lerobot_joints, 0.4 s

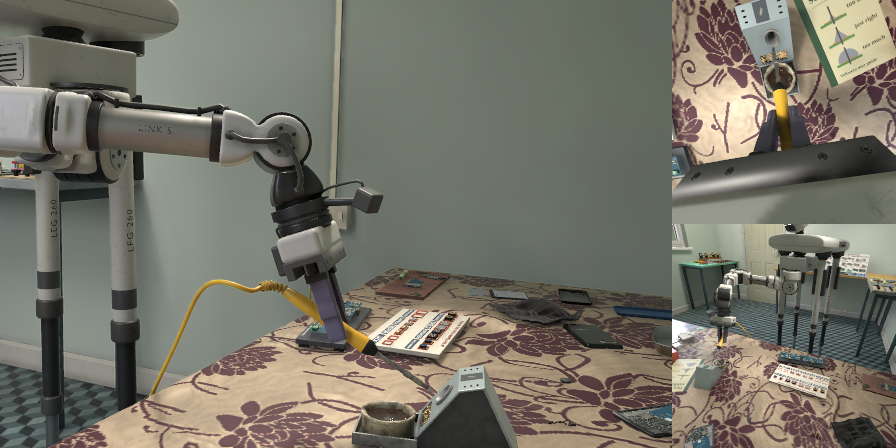R joints 61 97 -92 107 88 -68 -157, 791 -36 123, 31 13 -94, 41 -91 1, 16. Torso joints 431. Base. Camera 1211 -631 332, -58 81 -12, 81 59 4
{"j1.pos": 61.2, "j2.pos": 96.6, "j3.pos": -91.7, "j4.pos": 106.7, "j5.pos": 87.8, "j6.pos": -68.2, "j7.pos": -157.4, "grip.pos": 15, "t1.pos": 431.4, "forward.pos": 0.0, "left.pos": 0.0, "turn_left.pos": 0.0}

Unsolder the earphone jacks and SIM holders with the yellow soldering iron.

{"j1.pos": 62.5, "j2.pos": 96.9, "j3.pos": -91.0, "j4.pos": 108.0, "j5.pos": 88.4, "j6.pos": -68.8, "j7.pos": -157.5, "grip.pos": 0, "t1.pos": 431.5, "forward.pos": 0.0, "left.pos": 0.2, "turn_left.pos": 0.0}
